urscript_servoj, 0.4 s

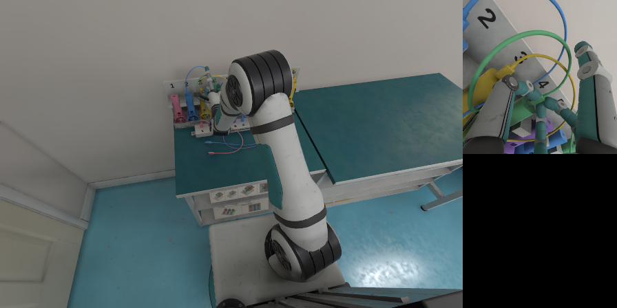R joints -16 40 112 21 -64 80, 774 116 194, 100 -6 1, -6 -100 1, 10, tips 0 -12 131, 90 -29 145, 8 12 132, -6 11 132, -95 -28 142. Torso joints 622. Base. Head -10 56. Camera 11 175 756, 55 -10 -83, -17 -99 0
servoj([-0.2723, 0.7042, 1.9520, 0.3666, -1.1199, 1.3978])
rq_move(239)
set_thumb([0.000, -0.012, 0.131])
set_index([0.090, -0.029, 0.145])
set_middle([0.008, 0.012, 0.132])
set_ring([-0.006, 0.011, 0.132])
set_little([-0.095, -0.028, 0.142])
set_torso([0.622])
set_base([0.000, 0.000, 0.0000])
set_head([-0.1719, 0.9731])

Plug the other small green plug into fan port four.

servoj([-0.2730, 0.7313, 1.9436, 0.3626, -1.1467, 1.4036])
rq_move(255)
set_thumb([0.000, 0.000, 0.122])
set_middle([0.000, 0.001, 0.123])
set_ring([-0.001, 0.000, 0.123])
set_little([-0.089, -0.029, 0.145])
set_base([0.000, 0.000, -0.0003])
